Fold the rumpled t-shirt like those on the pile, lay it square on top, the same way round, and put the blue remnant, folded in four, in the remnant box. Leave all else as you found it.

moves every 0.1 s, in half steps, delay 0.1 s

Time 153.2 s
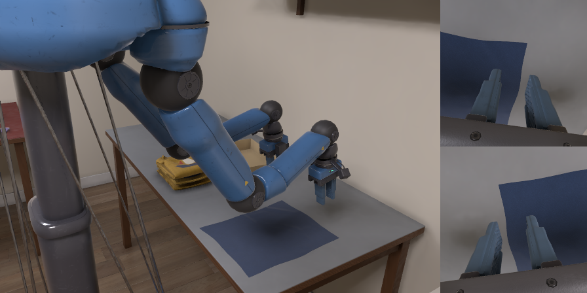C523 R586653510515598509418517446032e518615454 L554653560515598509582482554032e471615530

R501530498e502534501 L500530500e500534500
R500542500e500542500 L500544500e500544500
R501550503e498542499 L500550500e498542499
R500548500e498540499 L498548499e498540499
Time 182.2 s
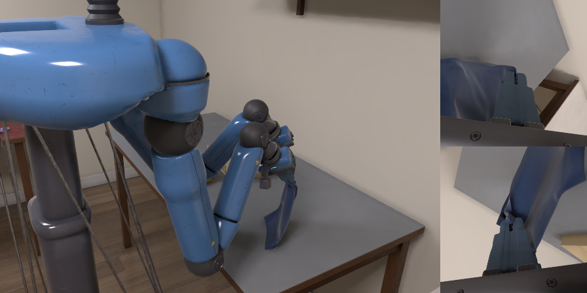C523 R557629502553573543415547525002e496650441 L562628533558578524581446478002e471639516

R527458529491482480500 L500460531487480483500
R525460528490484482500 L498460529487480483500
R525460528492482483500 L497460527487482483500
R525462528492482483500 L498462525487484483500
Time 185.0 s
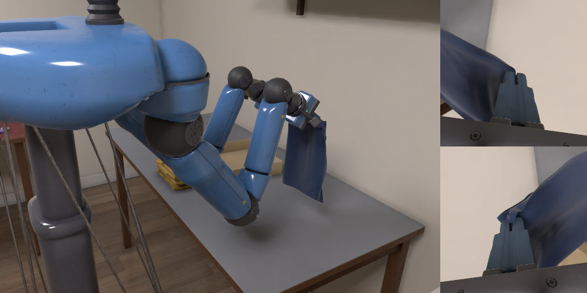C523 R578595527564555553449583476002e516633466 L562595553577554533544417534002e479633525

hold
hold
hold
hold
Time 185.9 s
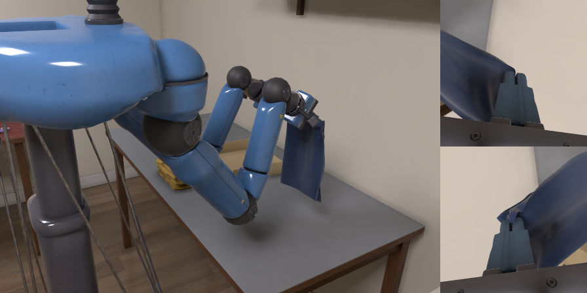C523 R576595530564555554449583476002e514633470 L560595556577555534544417534002e476633529

B501536500
B501541500
B500546500
B500550500
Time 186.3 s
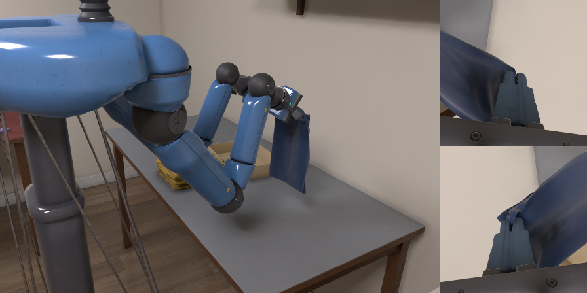C523 R566595546564555553449583476002e504633486 L550595573577555533544417534002e467633545

B500554499
B500558499
B500561500
B501562500
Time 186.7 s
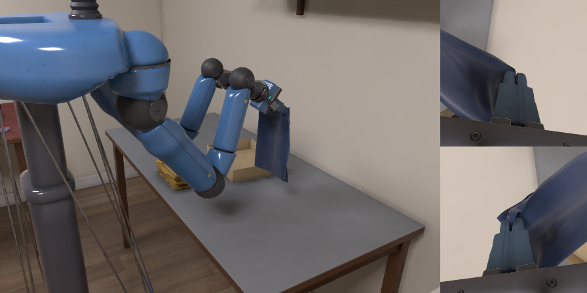C523 R552595568564555553449583476002e490633507 L537595594577554533544417534002e453633567

B501563500
B501563499
B500562499
B500559500
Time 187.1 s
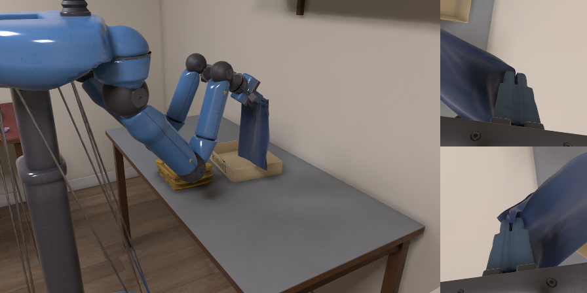C523 R538595592565555553449583476002e476633531 L522595618577555533544417534002e439633591

B500556500
B500553500
B500549500
B501544500
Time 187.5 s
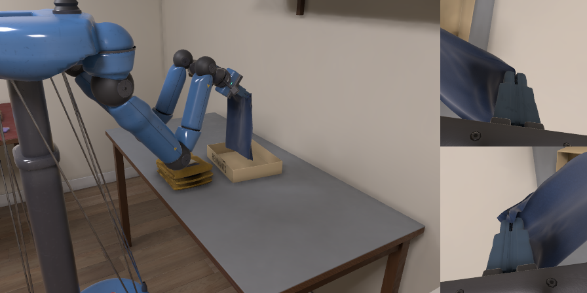C523 R525595613565555553449583476002e463633552 L509595639577554533544417534002e426633611

B501538499
B500532499
B500525500
B500518500
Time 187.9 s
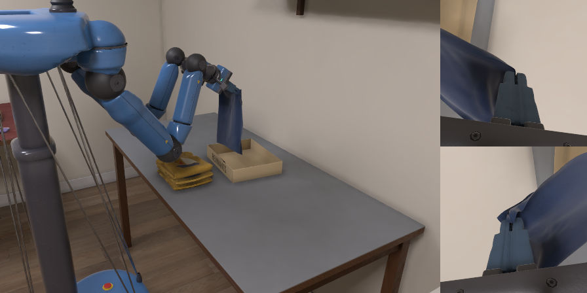C523 R517595626565555553449583476002e455633565 L501595652577554533544417534002e418633624

B500511500
R503500495
hold
hold
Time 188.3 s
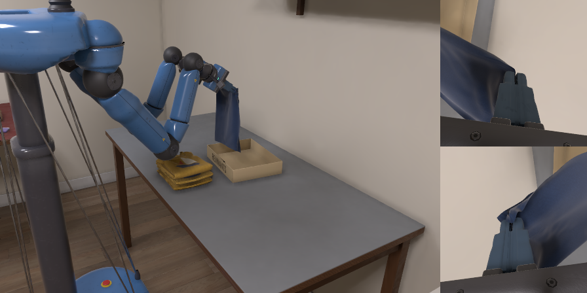C523 R516595628565555553449583476002e454633567 L500595654577554533544417534002e417633626

hold
hold
hold
hold
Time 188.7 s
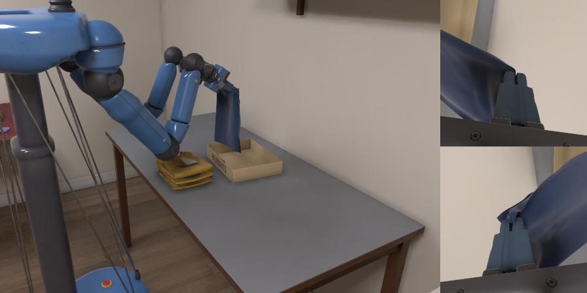C523 R516595627565555553449583476002e454633567 L500595654577554533544417534002e417633626

hold
hold
hold
hold
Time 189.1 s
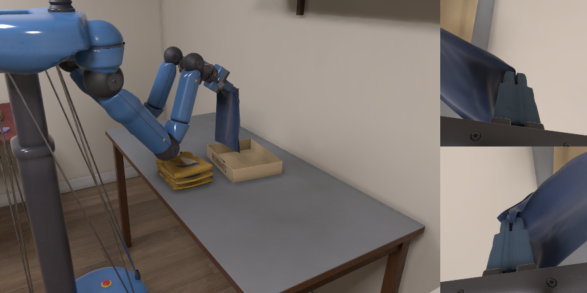C523 R516595627565555553449583476002e454633567 L500595653577554533544417534002e417633626

hold
hold
hold
hold
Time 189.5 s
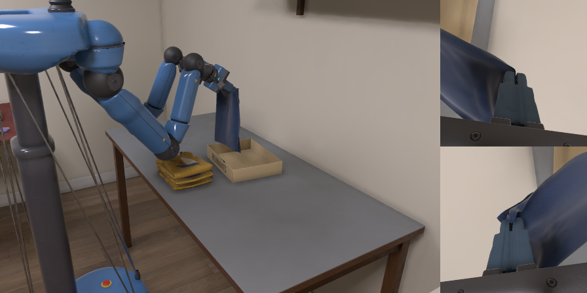C523 R516595627565555553449583476002e454633567 L500595654577554533544417534002e417633626

hold
R502512504499504502500 L507510507501504503500
R506526509495510504500 L516520512499508506500
R510534511495512504500 L517524515499510506500
R509534513495512504500 L517524515499510506500
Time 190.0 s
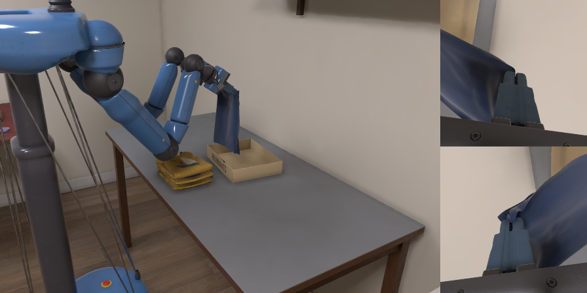C523 R517599628566557549447581477002e452634567 L503598655577557530548418532002e417632628

R506536509494512506500 L516528512497508508500
R506538506494510506500 L514530511499508509500
R504542505496506507500 L511534509497506508500
R504544505496502507500 L507538504497502508500
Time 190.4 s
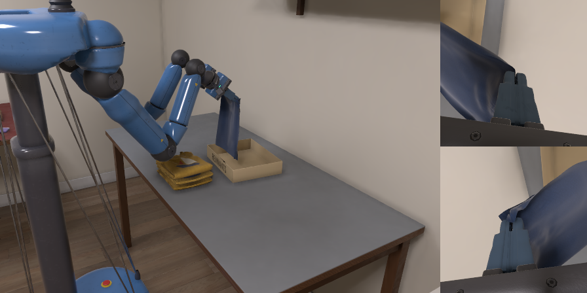C523 R519608630567562541441578478002e450635567 L506605658575562524555422530002e416632631

R505548503496500507500 L505542503497500508500
R505550503496500510500 L505544503497500508500
R508548505496498510500 L508546505495500508500
R515546507496498507500 L516544508496500507500
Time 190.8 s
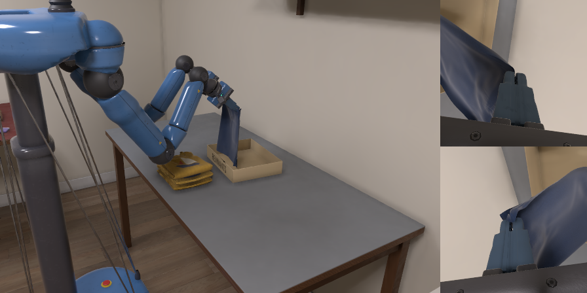C523 R520619632563567539436573476002e449637564 L508614659571567522560426531002e414634631

R524544510497500505500 L524540510499500506500
R531540515 L529538514
R535536515501500503500 L534536517499500502500
R537536516 L539536517498500503500
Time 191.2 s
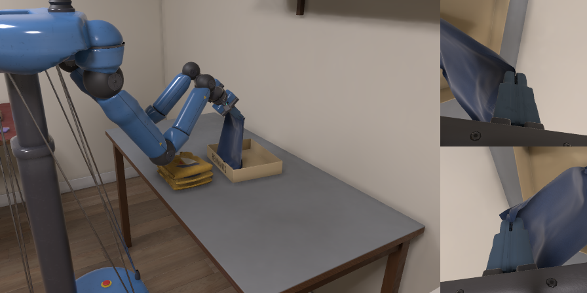C523 R526629634560570538434570474002e451636563 L513624662568570521563429532002e415633632

R539534517499500502500 L539536517
R538534519 L537536516499500502500
R536534518499500502500 L537534516
R537534516 L536534518
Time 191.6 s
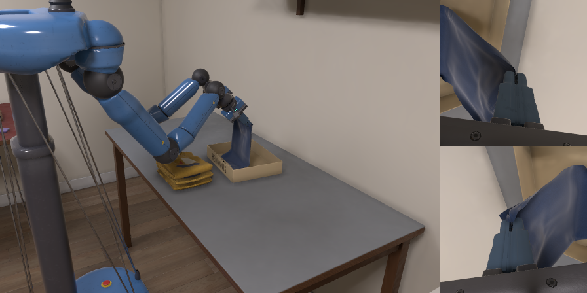C523 R535637638559572537433569474002e455634565 L522632666567572520564431533002e418630633

R537532516 L536532518500500500500
R535534515499498502500 L535532515499500502500
R533532516 L534530514
R533530516 L533530516
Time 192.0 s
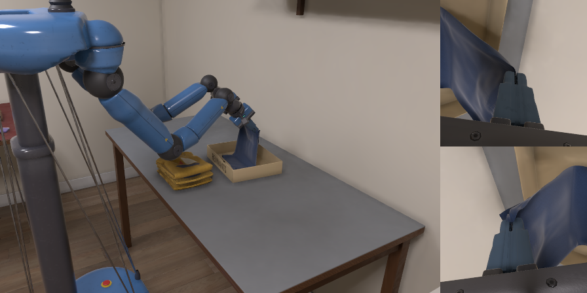C523 R543645642558573537432568473002e459631566 L531640670566573519565432534002e422626635

R532528513 L531530515
R530526512 L529528514
R528526512 L529524514
R528526512 L528524512
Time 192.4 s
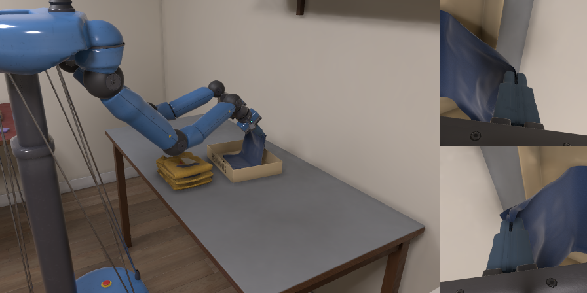C523 R550651645558573537432568473002e462627568 L538647673566573520565432534002e426622637

R528524512 L526524511
R524520510 L523522512
R513512506 L513512506
hold
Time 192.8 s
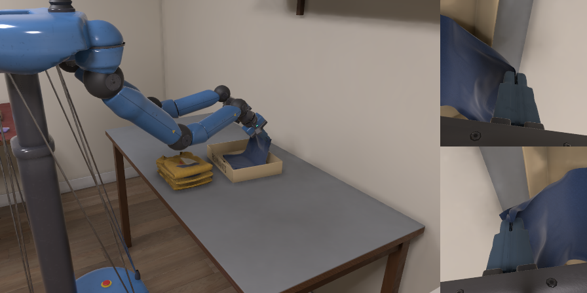C523 R556657648558573537432568473002e466623570 L544652676566573520565432534002e429617638

L498498499
hold
hold
hold
